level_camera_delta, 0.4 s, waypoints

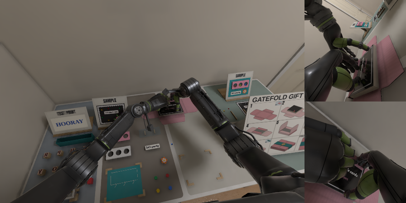R 133 588 492, 2 99 -11, -17 12 98, 78, tips 15 1 124, 21 93 126, 5 96 125, -13 94 121, -28 94 107. L 69 591 482, 29 80 53, -83 49 -28, 16, tips 13 -34 123, 21 -64 125, 4 -65 125, -12 -65 121, -27 -67 109. Base. Head -7 49. Camera 1424, 0 75 66, 100 0 0

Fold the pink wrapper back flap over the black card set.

R500508502497500499505t500497500i500504499m500503501r500501500l500502500 L498523496497501501532t514533503i500500500m500500500r500500500l500500500 B500500500
